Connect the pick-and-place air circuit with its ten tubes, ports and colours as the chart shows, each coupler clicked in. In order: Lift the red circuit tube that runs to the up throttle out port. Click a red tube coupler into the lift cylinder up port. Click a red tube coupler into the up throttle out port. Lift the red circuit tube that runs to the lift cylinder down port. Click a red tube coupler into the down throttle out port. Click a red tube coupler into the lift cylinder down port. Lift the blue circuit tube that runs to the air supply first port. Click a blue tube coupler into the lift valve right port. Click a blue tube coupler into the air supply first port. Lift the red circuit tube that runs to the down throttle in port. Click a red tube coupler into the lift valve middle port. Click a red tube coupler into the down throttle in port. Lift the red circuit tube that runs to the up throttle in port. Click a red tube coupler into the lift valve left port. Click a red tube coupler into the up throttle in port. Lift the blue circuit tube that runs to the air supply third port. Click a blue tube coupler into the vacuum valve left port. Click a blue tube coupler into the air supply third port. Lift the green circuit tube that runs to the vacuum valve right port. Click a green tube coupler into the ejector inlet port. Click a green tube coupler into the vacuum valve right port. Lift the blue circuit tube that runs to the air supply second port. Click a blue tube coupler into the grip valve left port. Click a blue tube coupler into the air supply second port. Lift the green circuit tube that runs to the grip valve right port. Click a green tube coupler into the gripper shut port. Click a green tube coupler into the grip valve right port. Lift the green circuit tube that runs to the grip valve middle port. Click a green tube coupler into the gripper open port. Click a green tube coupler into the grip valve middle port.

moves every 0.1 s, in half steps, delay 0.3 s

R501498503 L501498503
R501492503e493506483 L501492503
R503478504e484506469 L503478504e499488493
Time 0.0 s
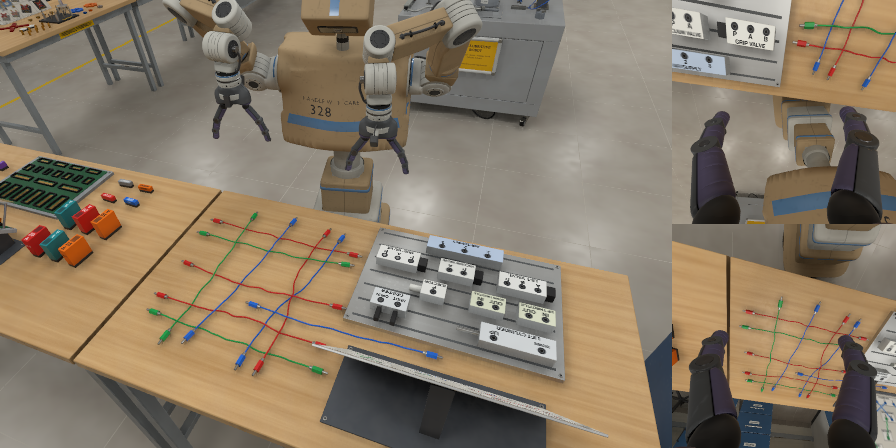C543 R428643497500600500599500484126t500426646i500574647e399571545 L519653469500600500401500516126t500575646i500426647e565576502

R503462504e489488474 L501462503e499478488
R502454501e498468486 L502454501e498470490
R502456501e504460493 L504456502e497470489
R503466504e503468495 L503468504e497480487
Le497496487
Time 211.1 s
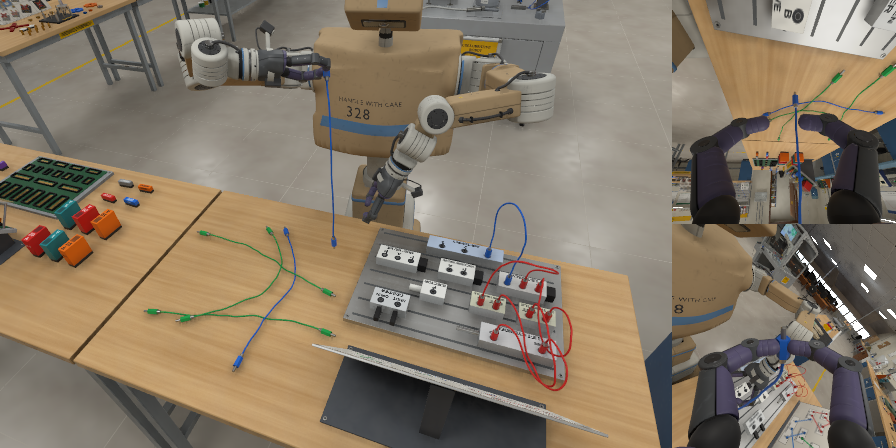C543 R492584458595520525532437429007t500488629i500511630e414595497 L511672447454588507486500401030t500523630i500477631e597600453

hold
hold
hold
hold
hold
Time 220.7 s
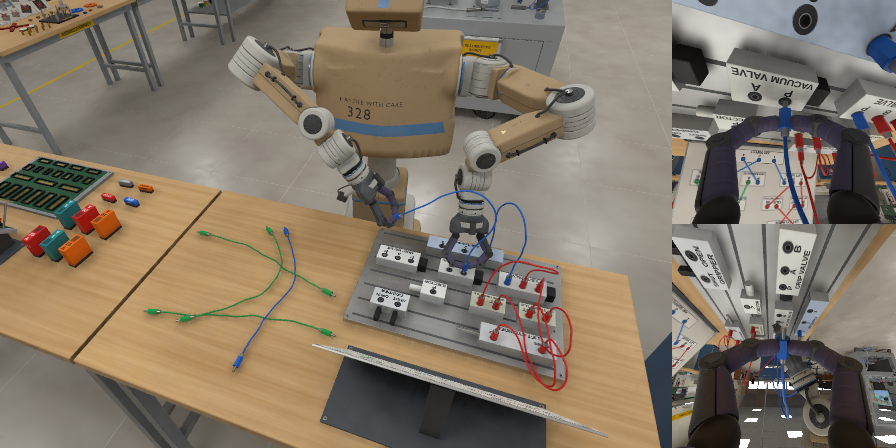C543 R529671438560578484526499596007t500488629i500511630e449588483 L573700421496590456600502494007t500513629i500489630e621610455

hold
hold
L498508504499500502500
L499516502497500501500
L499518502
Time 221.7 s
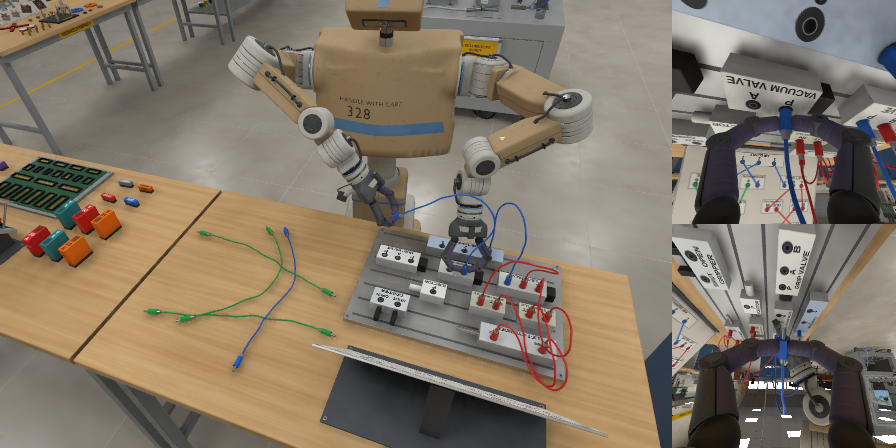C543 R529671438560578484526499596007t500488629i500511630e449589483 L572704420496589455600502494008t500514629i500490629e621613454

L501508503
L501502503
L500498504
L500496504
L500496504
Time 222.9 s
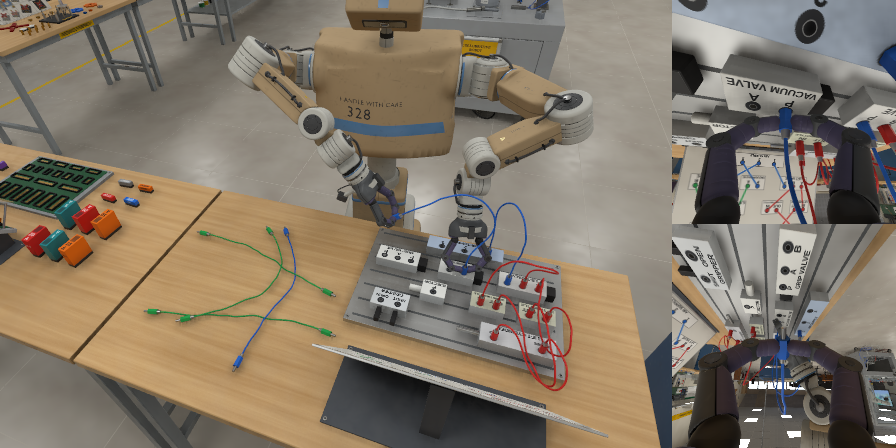C543 R529671438560578484526499596007t500488629i500511630e449588483 L572703421496589455600502494007t500514629i500490630e622613454

Lt500510500i500487500
L499496502t500505500i500491500
Li500497500
Lt500498500
hold
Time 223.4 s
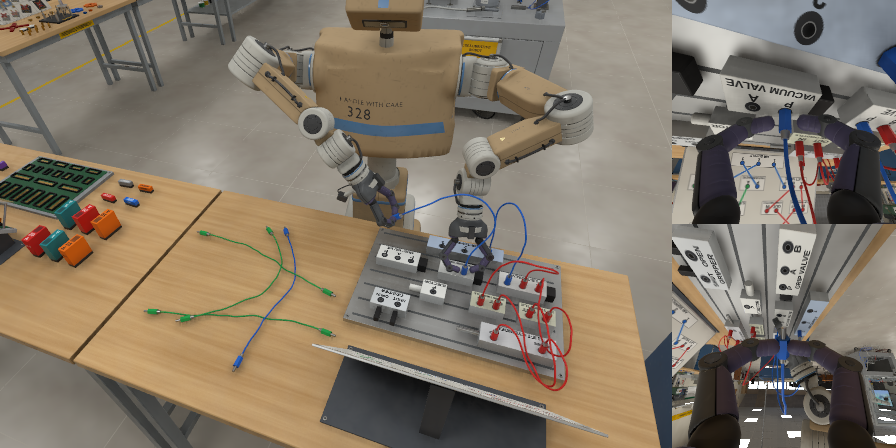C543 R529671438560578484526499596007t500488629i500511630e449588483 L573704421496589455600502494030t500525630i500478630e622613454

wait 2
L499484511
L501464525e499474502
L503442542501500507500e526462515
L507426553501502521500e567462536
L507416560501504532500
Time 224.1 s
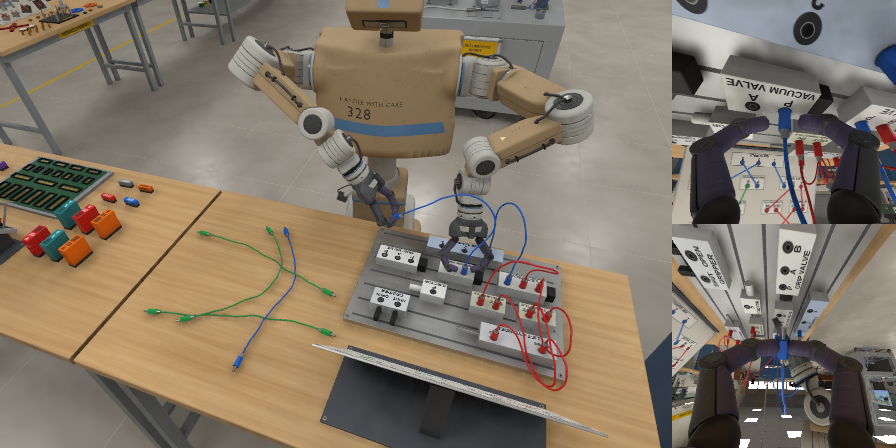C543 R529671438560578484526499596007t500488629i500511630e449588483 L573701422496589455600502494030t500523629i500477630e622610455

L503406560503506542500
Rt500514492i500477481 L482406549504508549500
L450416528504508549500
L421432513503508551500
L403456509501508550500
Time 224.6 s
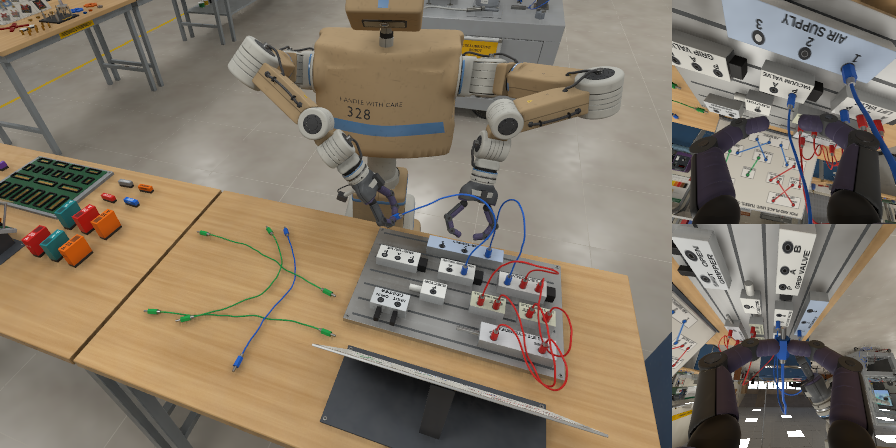C543 R530671438560578484526499596007t500488629i500511630e449588483 L574681436471585456596528491030t500523629i500477630e647605471

L397470508501508550500e501534494
L399476509502508548500
L407480506502508544500
L423482501500506536500
L449488499499504524500
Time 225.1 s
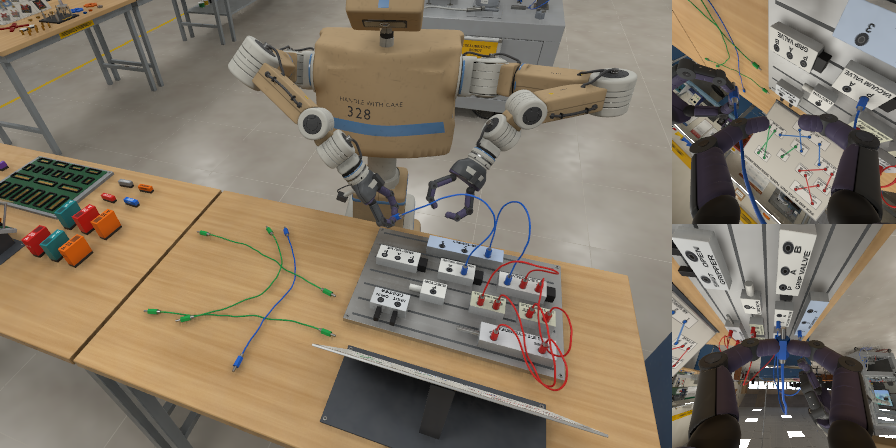C543 R529671438560578484526499596007t500488630i500511630e449589483 L550667439434565462574566487030t500523629i500477630e650611472

hold
L492496503
hold
hold
hold
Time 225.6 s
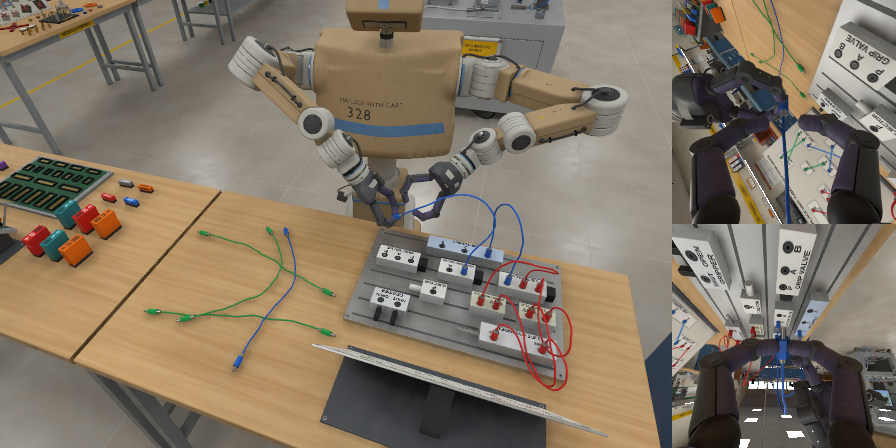C543 R529671438560578484526499596007t500488630i500511630e449589483 L536664440421550465557581485030t500523629i500477630e647618469

hold
L488504496
L480510492501500498500
L473512491502502496500
L475512492
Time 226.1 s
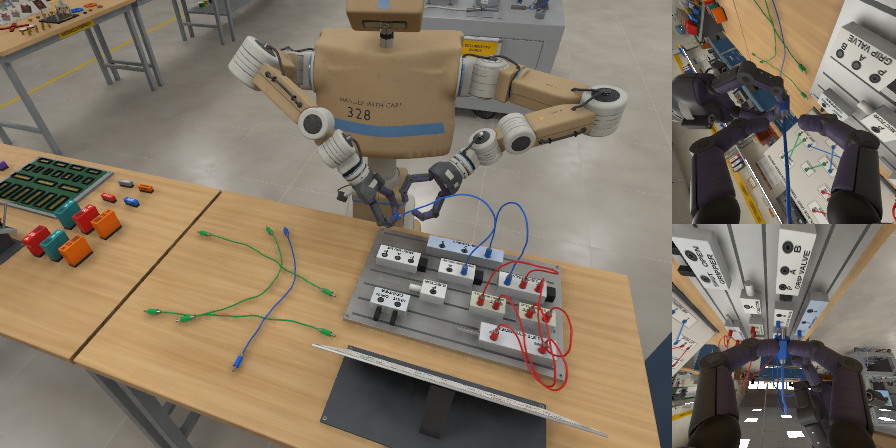C543 R529671438560578484526499596007t500488630i500511630e449589483 L536664440420549465557581485030t500523629i500477630e646618468

L477510493
L480508494498500499500
L487504498
hold
hold
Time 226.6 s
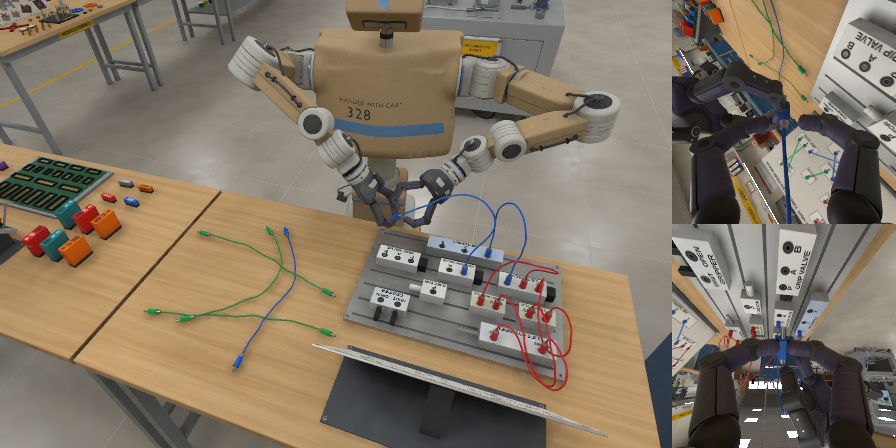C543 R529671438560578484526499596007t500488630i500511630e449589483 L530668437421551466558580485030t500523629i500477630e640620463

L496498503t500496500i500505500
L496502503
L496500503
Lt500498500i500505500
Lt500498500
Lt500497500i500505500
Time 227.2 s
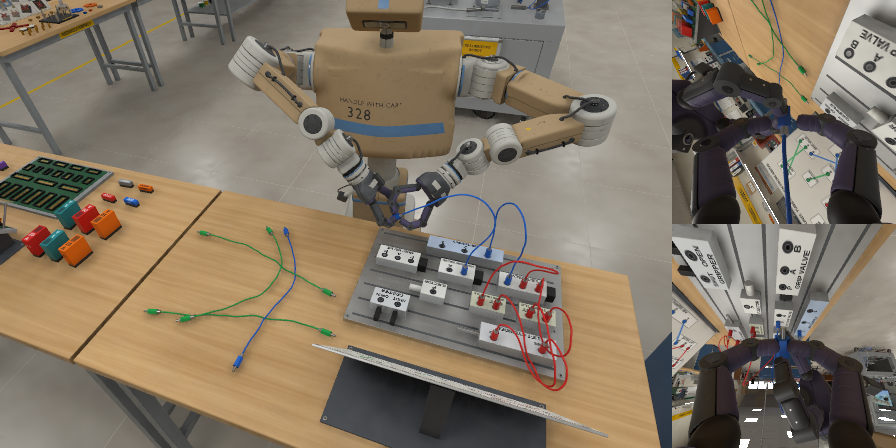C543 R529671438560578484526499596007t500488630i500511630e449589483 L529669436421551466558580485022t500520630i500481630e639620463

Lt500497500i500505500
Lt500497500i500505500
Lt500497500i500499500
Lt500496500i500499500
Lt500499499i500505498
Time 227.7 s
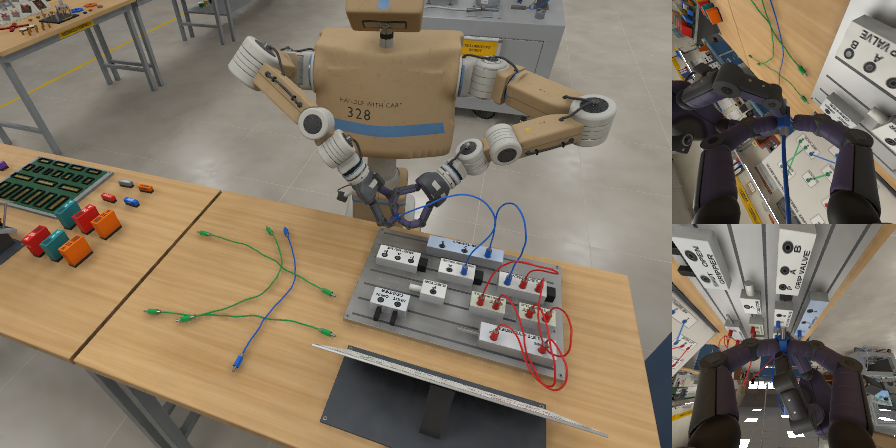C543 R529671438560578484526499596006t500488630i500511630e449589483 L528669436421551466558580485013t500516630i500487631e639620463

Lt500493495i500516491
Lt500488491i500524484
Lt500486490i500524483
Rt500511493i500481486 Lt500485490i500524483
Rt500504498i500493496
Rt500499500i500501500 L498498504
Rt500497500i500503500
Rt500495500i500505500
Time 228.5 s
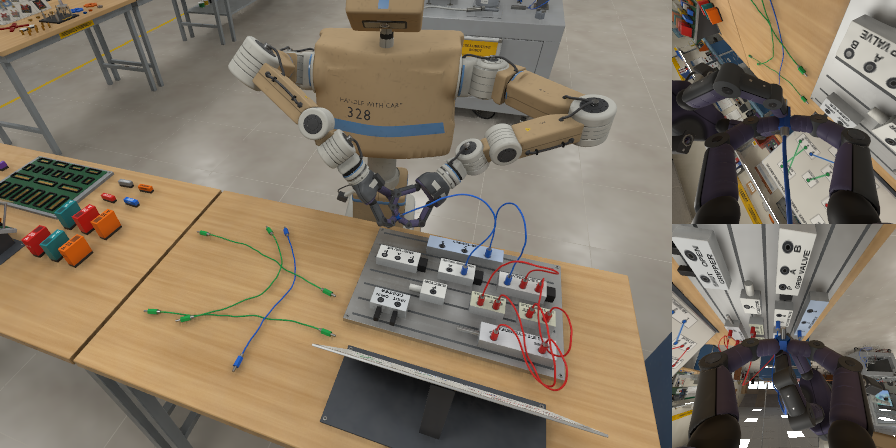C543 R529671438560578484526499596007t500487630i500511630e449589483 L528669436421551466558580485007t500513629i500489630e639620463

Rt500490501i500510500
Rt500494500i500508500
hold
hold
hold
hold
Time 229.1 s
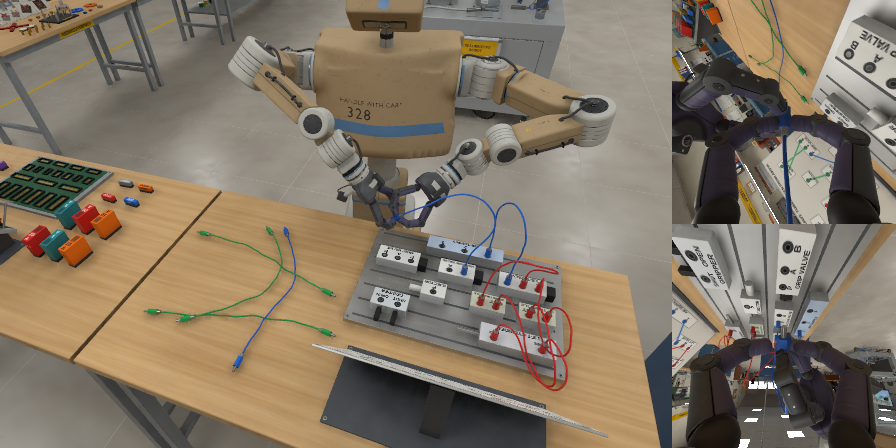C543 R529671438560578484526499596025t500478630i500520630e449589483 L528669436421551466558580485007t500513629i500489630e639620463

hold
R494498504
R477498506e474510498
R456494511500502500500e453510503 L501496503
R439474518503506504500 L519494503496506494500
R428456526506510510500 L541496508492512485500
R420458533511516514500 L558506514484520474500
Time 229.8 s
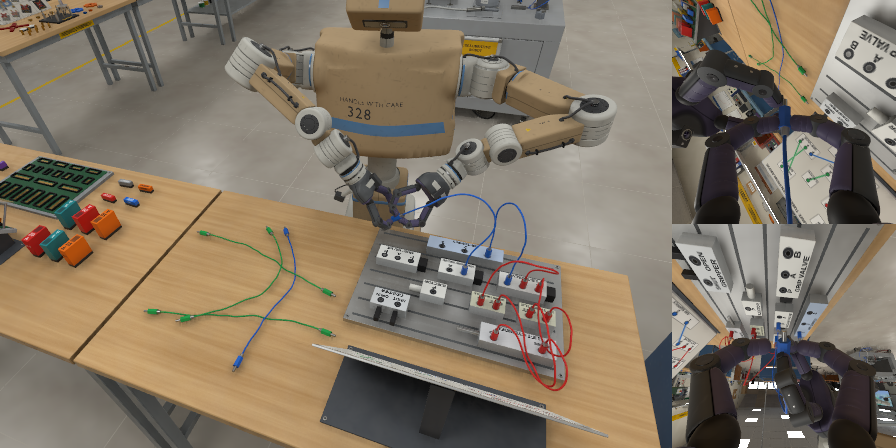C543 R525671438560578484527499596026t500478630i500521630e444589484 L529669436421551466558580485007t500513629i500489630e639620463

R409474541513522518500 L566520520478528464500
R404492543514522521500 L564528524477532461500e518474518
R398498545514522521500e458480539 L563532526476534459500e514474516
R403504545515524519500 L561534525476534459500e506478510
R405506546515524519500e459496531 L561538527475534458500
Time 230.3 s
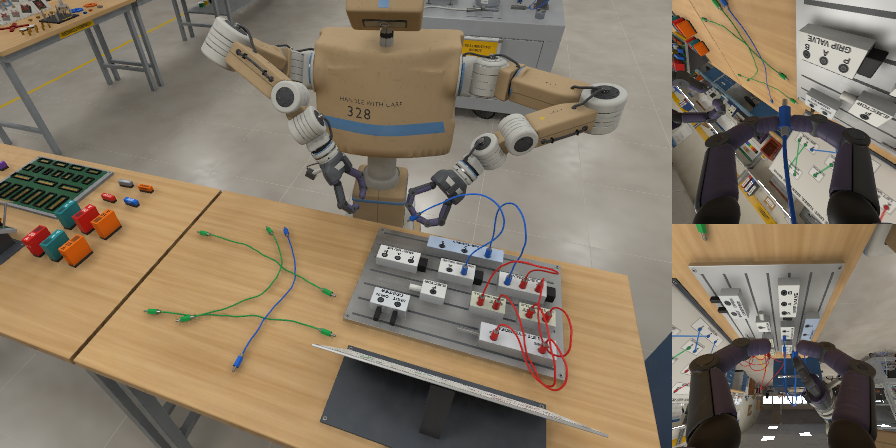C543 R502664447547587482542496591026t500478630i500521630e431579495 L544673440429564472570560461007t500513629i500489630e647615469

R403508545514522521500e461500527 L559540526475532458500
R403512545514522521500e466502527 L555544524476532459500
R403514545514524521500e467508526 L545548518478532460500
R406514544514524521500e470508523 L532550512480528465500
R406516544516524522500e469512520 L513548505485516477500
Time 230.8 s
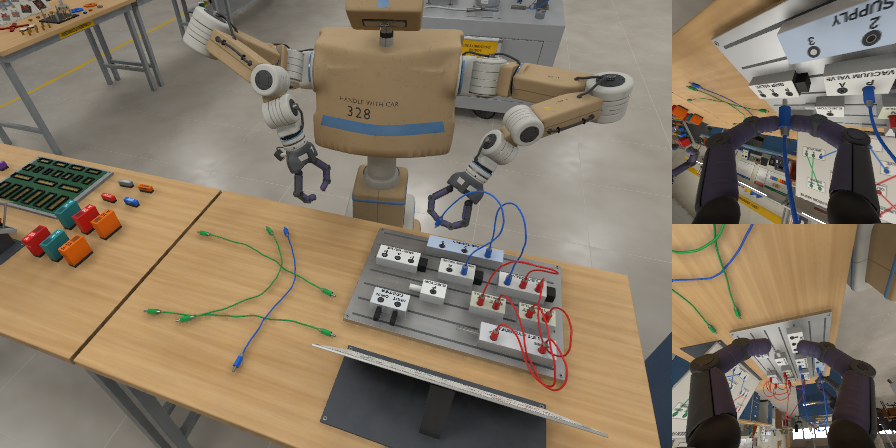C543 R476667459528595486561494579026t500478630i500521630e418578505 L560685446448581474568521429007t500513629i500489630e649611472

R406518544516524522500e471518517 L498538499492506489500
R407522545514522521500e470524514 L495520497
R411528542514522521500e470526510 L497504501501500498500
R431538534511518517500
R455542522507512513500
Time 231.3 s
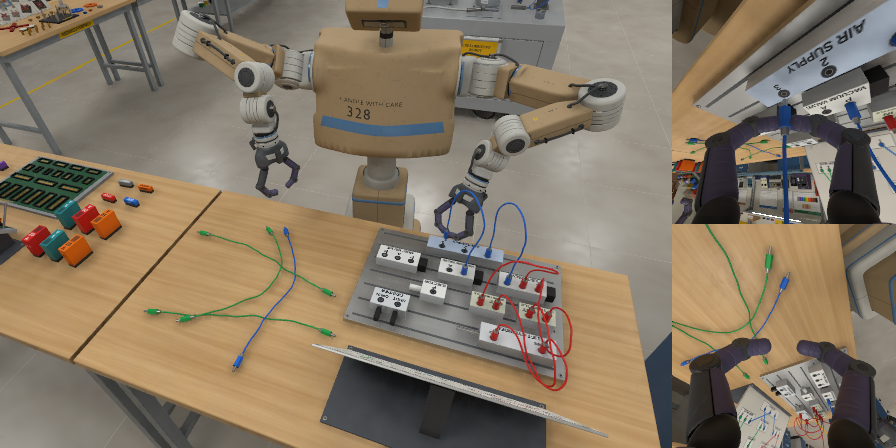C543 R451672471509599494577497564026t500478630i500521630e409582512 L564696447459587471559501419007t500513629i500489630e644614467

R477528513505508507500
R493508505
hold
hold
hold
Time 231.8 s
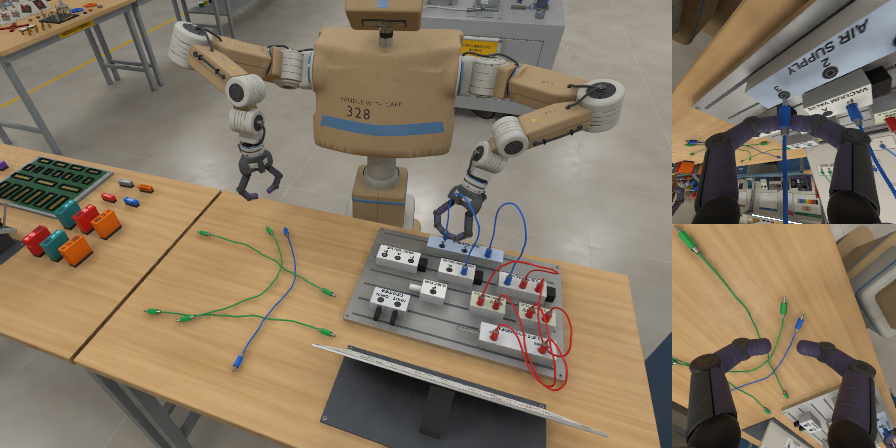C543 R440680476500600500583499555026t500478630i500521630e406587512 L564696447459587472559502419007t500513629i500489630e643614466

hold
R502498501 L502498501
R504498502
hold
hold
hold
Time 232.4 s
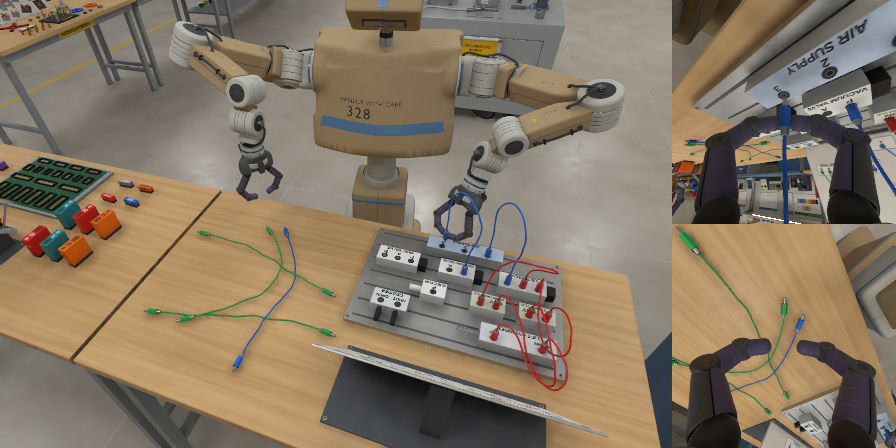C543 R440680476500600500584500555026t500478630i500521630e406587511 L564696447459587472559502419007t500513629i500489630e644614467

R498526504 L496506500498500504500
R497554505500502500500e488548480 L492512498496500507500
R498568508500504500500 L492514498
R499566506 L496508500
R496566507497504501500e493554483 L497504501
R496566507e492562485 L499504502
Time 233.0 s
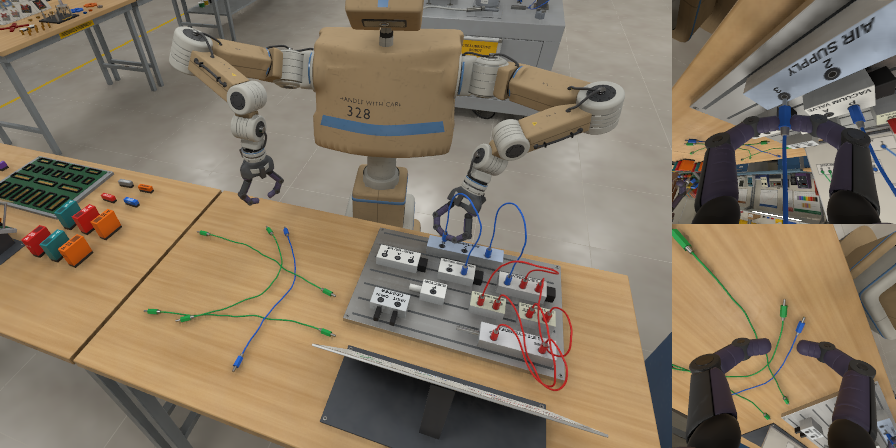C543 R440688476500600501584499554026t500478630i500521630e404595508 L563698446457585471559502419007t500513629i500489630e644617467

R498566508498504499500e496558487 L499506502
R499564506e493560492 L501506503
R498556504
R498544504
R501530503 L502502501
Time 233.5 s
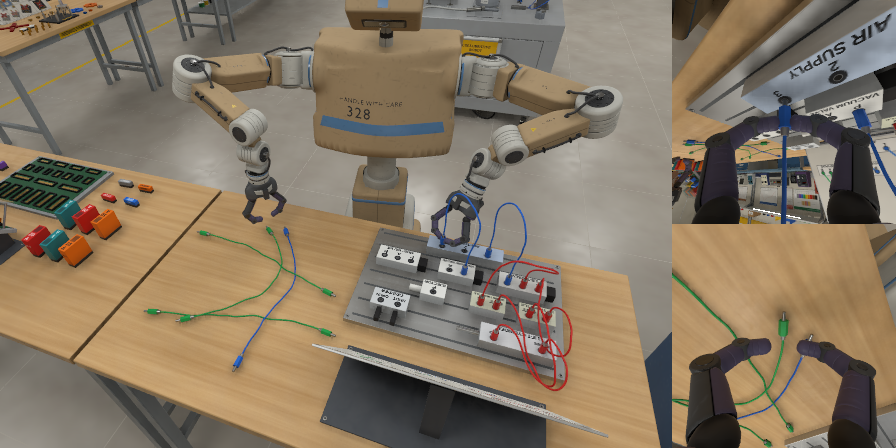C543 R439706478500600500586500552026t500478630i500521630e403610504 L562700446457585471559502419007t500513629i500489630e644618467

R502520501
R502514501
R499508502
Ri500500501
R501502503t500500501
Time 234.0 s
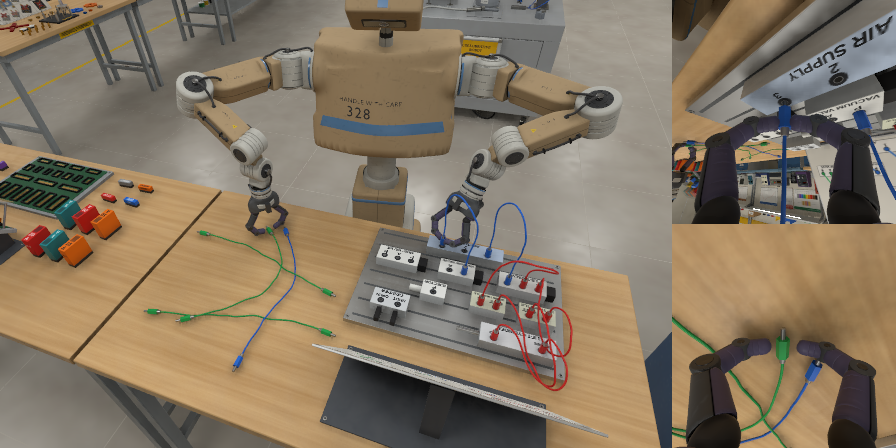C543 R439717478500600500586500551026t500478630i500521630e403616503 L562700446457585471559502419007t500513629i500489630e644618467

hold
hold
Ri500500502
Rt500504501i500496501 L499504502499500502500
L499512502496500503500
R499500502t500504501i500496501 L502516501495500504500
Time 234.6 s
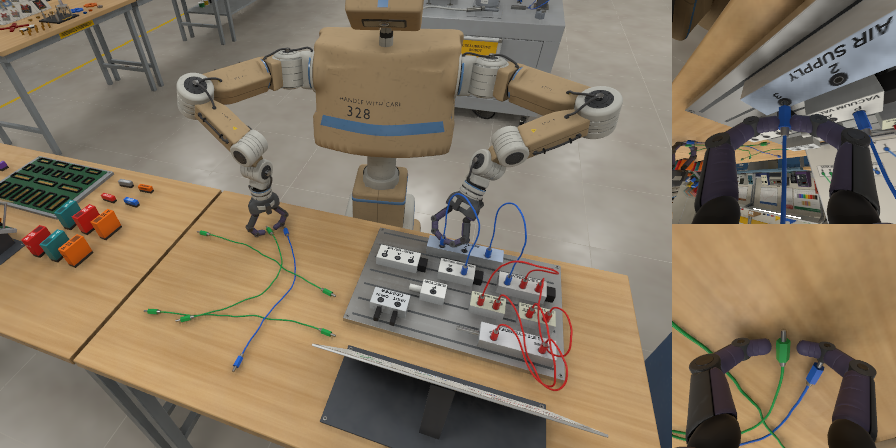C543 R439717478500600499586500551026t500478629i500521630e403616503 L563700446457585471559502419007t500513629i500489630e644618467

Rt500503501i500496501 L501516503
Ri500496501 L501518503t500485490i500524484
Rt500502500i500495500 L499520502
Rt500503500i500495500 L500516500
Rt500503500i500495500 L501512503
